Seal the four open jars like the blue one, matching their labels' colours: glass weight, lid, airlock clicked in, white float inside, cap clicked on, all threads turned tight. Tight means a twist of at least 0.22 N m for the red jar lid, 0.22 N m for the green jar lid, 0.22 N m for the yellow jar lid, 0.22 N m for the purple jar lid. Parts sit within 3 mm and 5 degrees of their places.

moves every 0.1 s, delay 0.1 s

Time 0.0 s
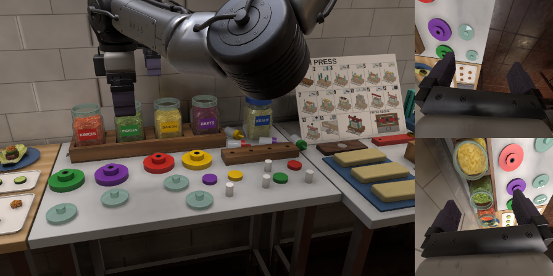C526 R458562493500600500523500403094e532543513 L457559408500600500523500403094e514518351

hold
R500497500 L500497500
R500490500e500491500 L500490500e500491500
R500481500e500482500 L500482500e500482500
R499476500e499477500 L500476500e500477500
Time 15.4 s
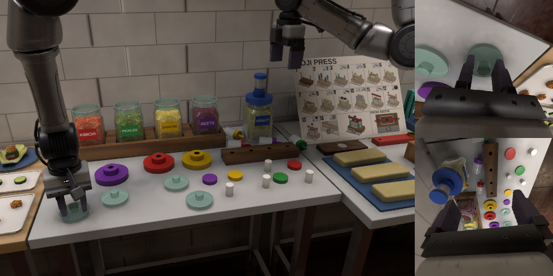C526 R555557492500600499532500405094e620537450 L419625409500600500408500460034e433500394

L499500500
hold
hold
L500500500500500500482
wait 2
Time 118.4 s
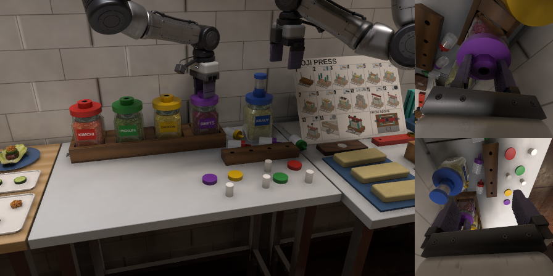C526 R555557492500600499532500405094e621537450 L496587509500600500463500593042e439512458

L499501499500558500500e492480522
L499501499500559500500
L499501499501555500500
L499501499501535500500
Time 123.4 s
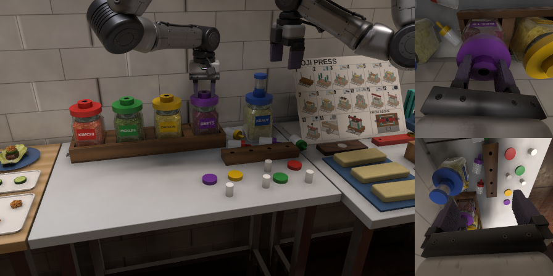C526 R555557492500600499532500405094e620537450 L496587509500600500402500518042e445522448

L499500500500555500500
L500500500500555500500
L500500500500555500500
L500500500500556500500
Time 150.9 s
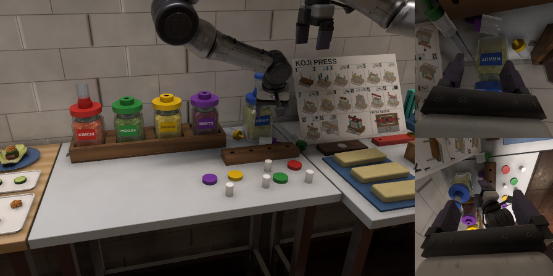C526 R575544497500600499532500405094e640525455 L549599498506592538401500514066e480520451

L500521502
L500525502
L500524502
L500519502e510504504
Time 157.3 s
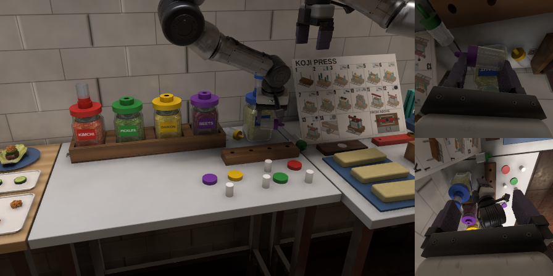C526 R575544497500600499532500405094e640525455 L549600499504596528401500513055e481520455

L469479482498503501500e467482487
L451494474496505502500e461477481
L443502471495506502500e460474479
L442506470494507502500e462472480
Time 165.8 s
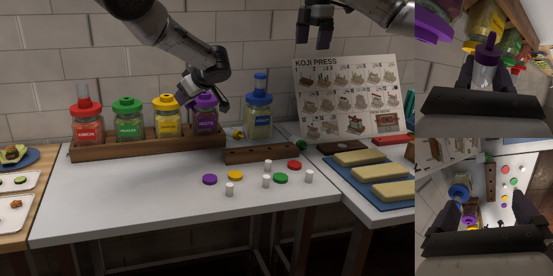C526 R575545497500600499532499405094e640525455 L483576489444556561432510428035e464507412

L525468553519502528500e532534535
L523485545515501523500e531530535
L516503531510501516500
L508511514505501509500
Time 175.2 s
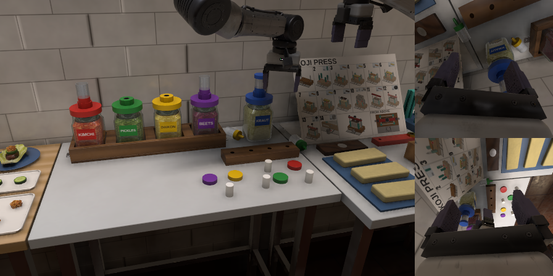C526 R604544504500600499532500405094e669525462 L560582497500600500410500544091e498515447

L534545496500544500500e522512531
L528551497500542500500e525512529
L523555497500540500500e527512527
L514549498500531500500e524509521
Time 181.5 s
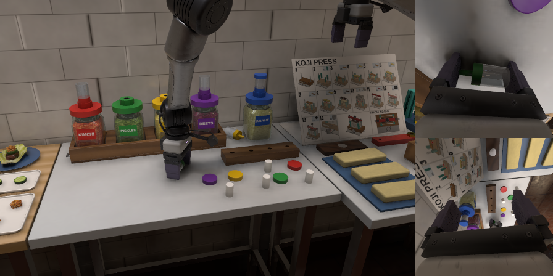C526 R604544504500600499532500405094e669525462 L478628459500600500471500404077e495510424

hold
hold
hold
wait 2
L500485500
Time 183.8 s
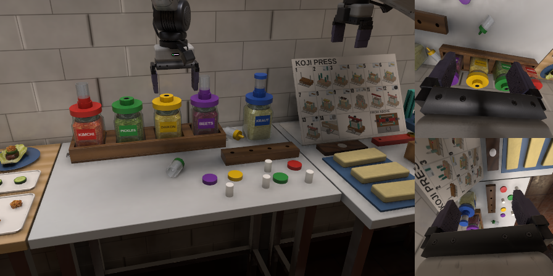C526 R604544504500600499532500405094e669525462 L478566459500600500403500477092e470459405

B506524500
B510538500
B513548500
B514551500
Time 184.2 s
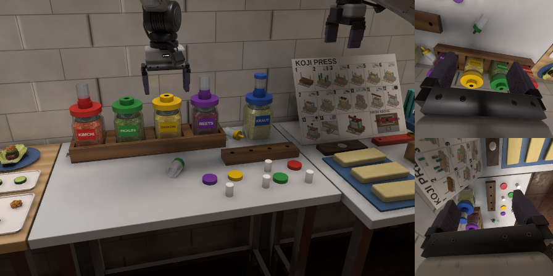C526 R593544501500600499532500405094e655525458 L466566456500600500403500477092e456459402

B513546500
B509535500
B504518500
hold
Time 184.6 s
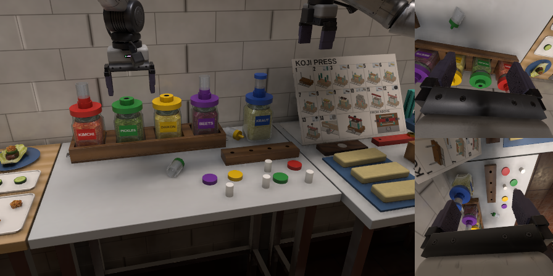C526 R574544497499600499532500405094e639525455 L448566452500600500403500477092e440459398

hold
hold
hold
hold
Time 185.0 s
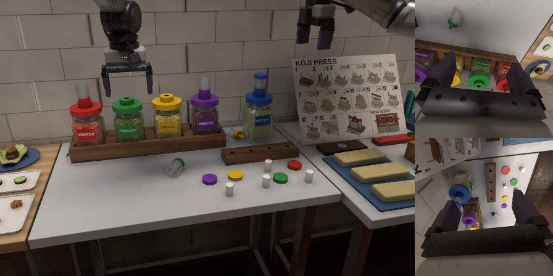C526 R575544497500600499532500405094e640525455 L449566452500600500403500477092e441459398

hold
hold
L512510502501503500460
L525522504502507499460
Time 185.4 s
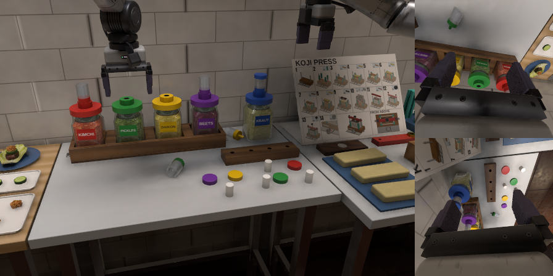C526 R575544497500600499532500405094e640525455 L449566452500600500403500477092e441460398

L537537506503512499460
L540547507505516500500
L540555507506519500465
L535559506506520499500
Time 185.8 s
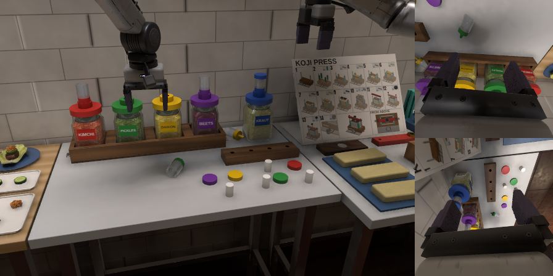C526 R575544497500600499532500405094e640525455 L464583454501600506400501496071e447479401

L526562505506520500500
L518562504506518501500
L511552502504514501500
L505538501502509500500
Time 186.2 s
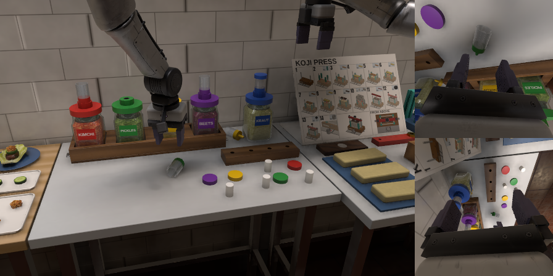C526 R575544497500600499532500405094e640525455 L474610456504599513403501524050e457498408

L500520500501504500500
hold
hold
L500499500
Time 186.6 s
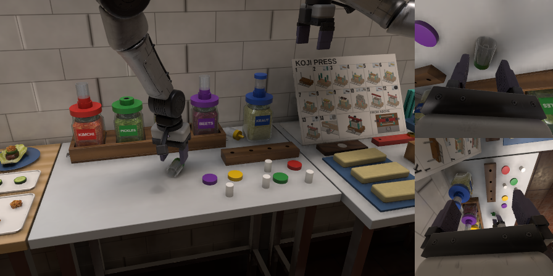C526 R575544497500600499532500405094e640525455 L475617456505599514404500530050e459501410

hold
hold
L500509500
L500517500
L501521501500501500500
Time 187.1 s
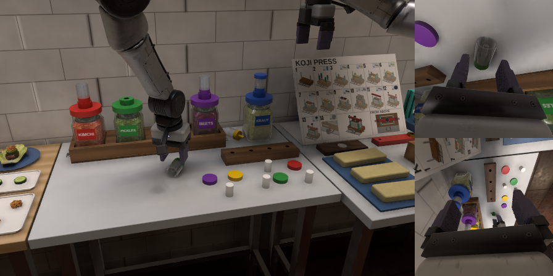C526 R575544497500600499532500405094e640525455 L475619456505599514404500529050e460503412

L500520501
L500516500
L500511500
L499506500
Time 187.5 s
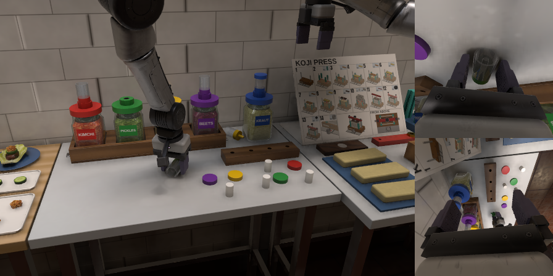C526 R575544497500600499532500405094e640525455 L475627456505599514405500530050e464508416

hold
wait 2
L500500500500500500475
hold
hold
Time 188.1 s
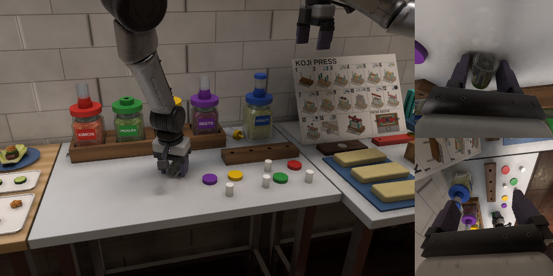C526 R575544497500600499532500405094e640525455 L475628457505599514405500530050e464508416

hold
hold
hold
hold
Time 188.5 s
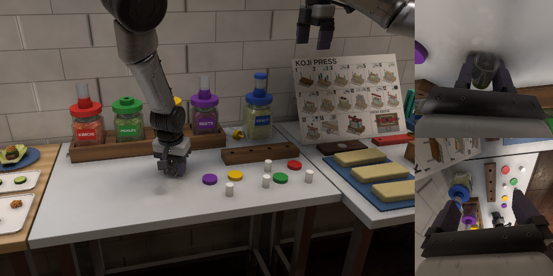C526 R575544497500600499532500405094e640525455 L475628457505599514405500530035e464508416

hold
L500495500
L500488500
L497475501
L494459505e477472486
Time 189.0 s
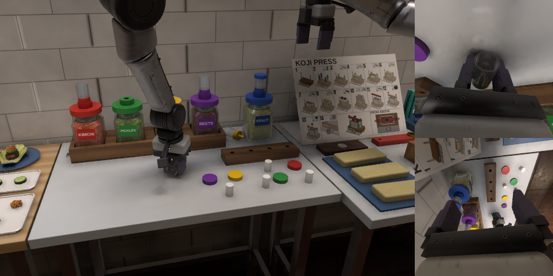C526 R575544497500600499532500405094e640525455 L475624457505599514405500530035e461505413

L488448511501501501500e472465488
L481446518501503503500
L478452522503510509500
L476462523505520519500
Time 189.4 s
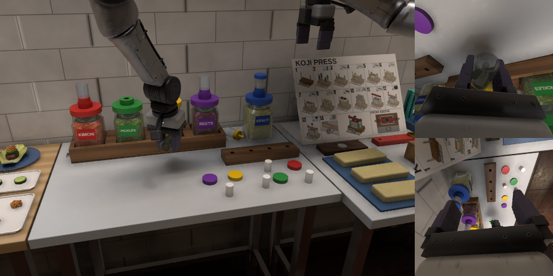C526 R575544497500600499532500405094e640525455 L469603462501599515406496533035e451491409

L477470521506526526500
L478475520505528529500
L478477519502527531500
L479479519499526532500
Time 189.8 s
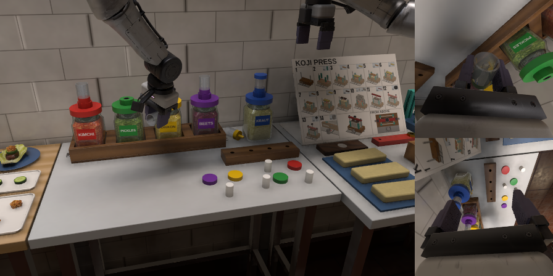C526 R575544497500600499532500405094e640525455 L459591471473592527433462563035e449488408

L480480519497525533500
L480481518495524534500
L480481518493522534500
L480481518491519535500
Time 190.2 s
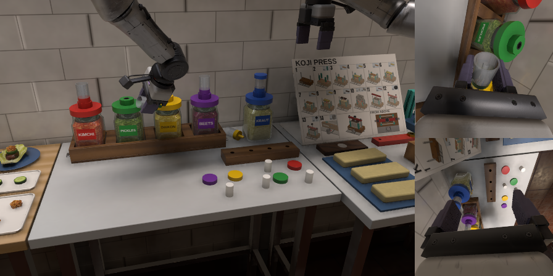C526 R575544497500600499532500405094e640525455 L451582479444574538483445582035e450491411

L479482518490517536500
L479482519488516536500e501509518
L478482521486513536500
L475482524485510536500
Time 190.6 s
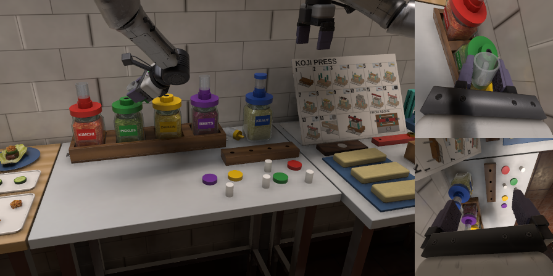C526 R575545497500600499532500405094e640525455 L442574487423545545530463588035e451495418

L477487522486507532500
L481494518489505526500
L488500511493502517500
L495501505
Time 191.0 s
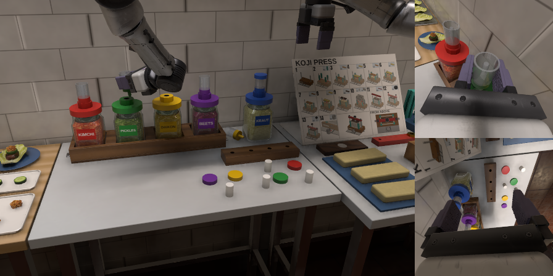C526 R575544497500600499532500405094e640525455 L433570495414517548548497588035e453500426

L499500501499500501500
hold
hold
L500502500
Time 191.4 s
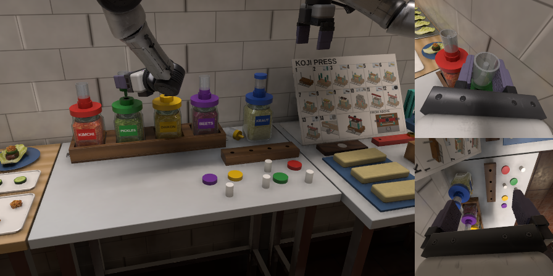C526 R575544497500600499532500405094e640525455 L432570496413515547548500588035e453500426

L500504500
L500506500501500499500
L500507500
hold
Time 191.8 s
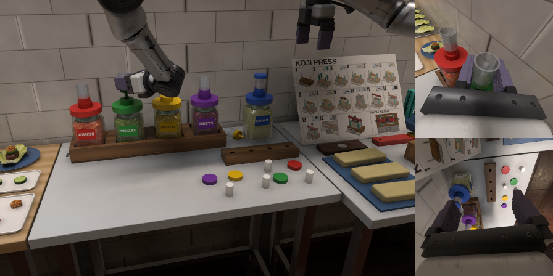C526 R575544497500600499532500405094e640525455 L432572496413515547548499588035e455501427

hold
hold
L500503500
L500507500
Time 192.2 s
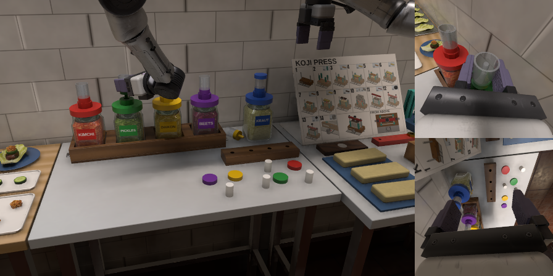C526 R575544497500600499532500405094e640525455 L432573496413515547548499588035e455501427

L500509500
L500510500
L500510500
L500510500
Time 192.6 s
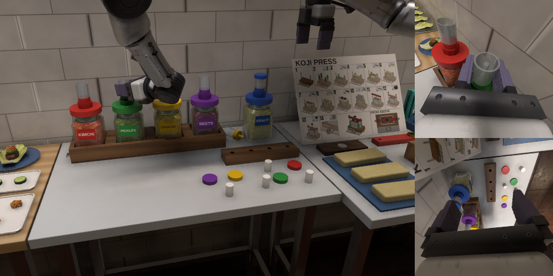C526 R575544497500600499532500405094e640525455 L432577496413515548548499588035e457504428

L500510500
L500512500499500499500
L500512500
L500511499
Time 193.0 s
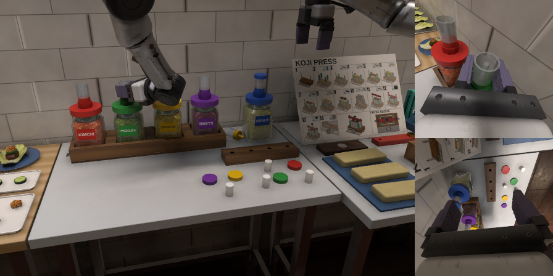C526 R575545497500600499532500405094e640525455 L432577496413514547548499588035e458504429

L500507499
L500502499
L500500500e496496502
L500498500
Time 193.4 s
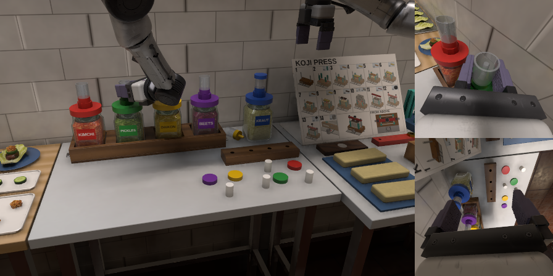C526 R575545497500600499532500405094e640525455 L432577496413515547548500588035e457504429

hold
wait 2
L500500500500500500500
hold
hold
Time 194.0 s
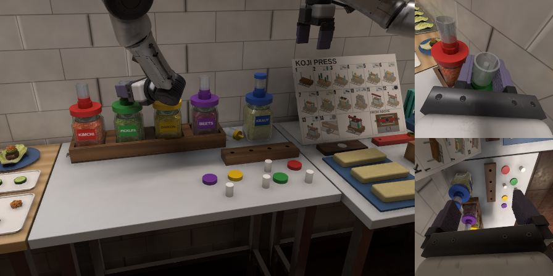C526 R575544497500600499532500405094e640525455 L432577496413515547548500588035e457504429

hold
L500500500500500500515
hold
hold
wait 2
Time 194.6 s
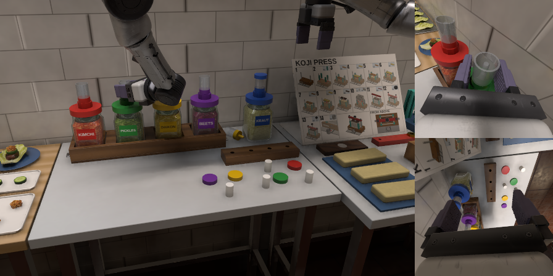C526 R575544497500600499532500405094e640525455 L432577496413515547548500588050e457504429

hold
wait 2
L507496496500500499500
L515491491
L521489488
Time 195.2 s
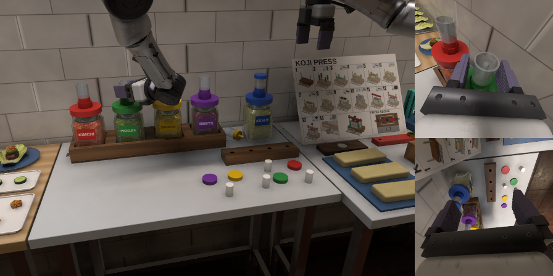C526 R575544497500600499532500405094e640525455 L434576495413515547548499588050e456503427

L523490487502500498500
L525493483509498487500
L526496480517495475500
L527498483521492468500
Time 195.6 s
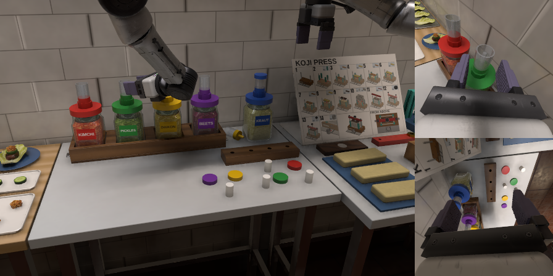C526 R575544497500600499532500405094e640525455 L444572489415523547545486588050e455500419

L529498491522490465500e495489483
L530498497522487464500e496491487
L529499499521485465500e498494489
L528500501519483466500
